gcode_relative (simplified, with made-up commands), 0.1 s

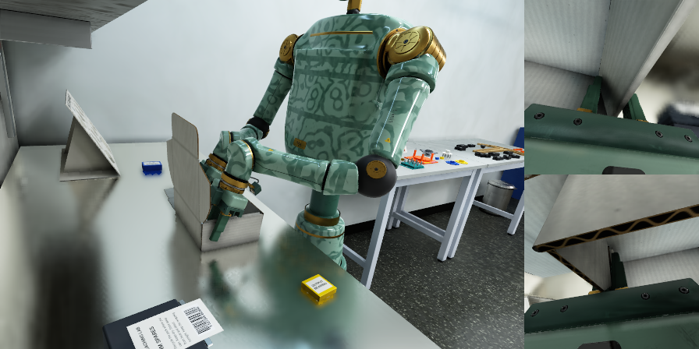R 432 -117 939, 53 0 -85, 0 100 0, 2. L 460 112 954, 35 -3 -94, -1 100 -3, 30. Base. Camera 721 748 1353, -49 -81 -33, -87 49 10

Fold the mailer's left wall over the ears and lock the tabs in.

T1 G91 G1 X0.0 Y0.0 Z0.0 A0.0 B0.0 C0.0 S0.0
T2 G91 G1 X-0.1 Y2.5 Z-2.5 A0.1 B0.0 C-0.1 S20.5
